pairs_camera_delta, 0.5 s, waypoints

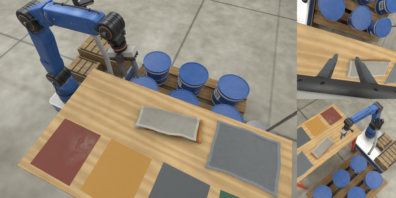R -87 -124 913, 23 60 77, 93 9 -34, 59. Camera 1711, 1 -52 -86

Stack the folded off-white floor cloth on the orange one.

done
